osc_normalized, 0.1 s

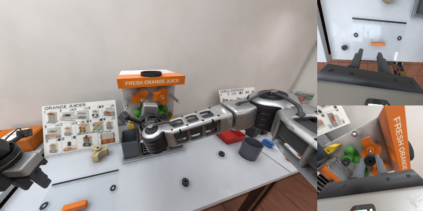R 554 16 344, 99 17 0, 3 -18 98, 30. L 353 341 193, 15 0 -99, 0 -100 0, 42. Base. Camera 132 -8 542, 90 -8 -42, -9 -100 0

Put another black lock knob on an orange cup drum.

[0.034, 0.008, 0.003, 0.000, 0.000, 0.000, 1.00, 0.000, 0.000, 0.000, 0.000, 0.000, 0.000, 0.24, 0.000, 0.000, 0.000]
